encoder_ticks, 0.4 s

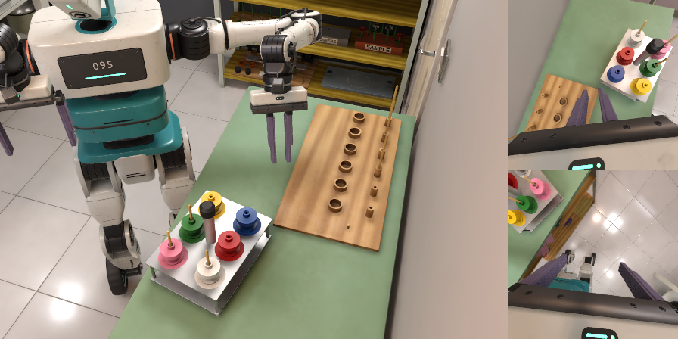R joints 131 41 -96 113 -53 97 -107, 341 -151 316, 0 0 -100, 0 -100 0, 128. L joints 87 89 -65 123 90 -87 29, 421 393 233, 41 -4 -91, -9 -100 0, 25. Torso joints 399. Base. Camera 1232 155 1055, -68 14 -72, 21 98 -1
3538,2513,957,3331,1443,3156,828,128,3034,3064,1310,3445,3073,1059,2373,25,399,0,0,2048

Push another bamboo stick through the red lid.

3538,2512,957,3331,1442,3156,828,128,3054,3193,1256,3342,3118,1099,2150,25,399,0,0,2048
